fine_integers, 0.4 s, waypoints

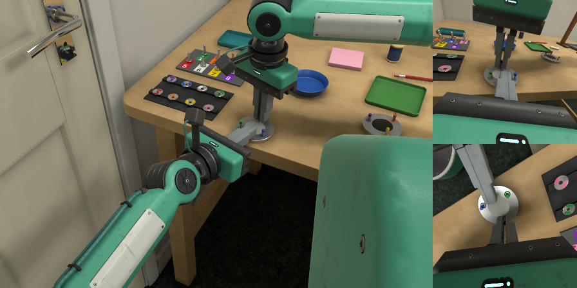R 410 -537 825, 0 0 -100, 97 -25 0, 5. L 409 -481 820, -15 -98 -14, -99 15 0, 0. Camera 146 62 1339, 39 -63 -68, -85 -52 0
41048,-53652,82500,-24809,-19261,-23,494,40875,-48065,82040,11914,-13845,10342,0

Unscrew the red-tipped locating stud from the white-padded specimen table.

41037,-53694,82377,-15019,-27542,-43,0,41059,-48059,80955,12134,-14049,10175,29
